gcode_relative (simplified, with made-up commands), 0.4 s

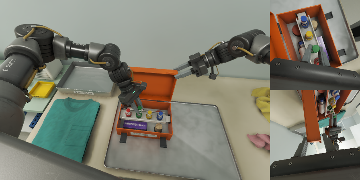R 625 -26 258, -23 79 -57, -97 -19 13, 45. L 455 108 134, -17 -47 -87, -94 33 0, 21. Base. Camera 124 23 687, 61 19 -77, 30 -95 0

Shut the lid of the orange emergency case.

T1 G91 G1 X0.0 Y0.0 Z0.0 A0.0 B0.0 C0.0 S45.4
T2 G91 G1 X0.5 Y0.0 Z-6.0 A0.0 B0.0 C0.0 S18.7
